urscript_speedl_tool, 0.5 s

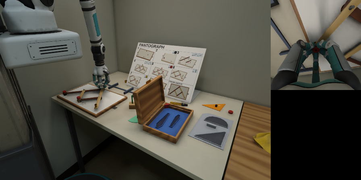R -237 434 989, 0 100 0, -96 0 27, 18, tips 0 -16 146, 16 -5 146, 10 14 146, -10 14 146, -15 -5 146. Base. Camera 1266, -1 43 90, 100 2 0

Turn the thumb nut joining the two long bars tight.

speedl(in_tool([0.000, 0.000, 0.000, 0.00, 0.00, 1.97]), a=5)
rq_move(250)
set_thumb([0.000, 0.000, 0.000])
set_index([0.000, 0.000, 0.000])
set_middle([0.000, 0.000, 0.000])
set_ring([0.000, 0.000, 0.000])
set_little([0.000, 0.000, 0.000])
set_base([0.000, 0.000, 0.000])
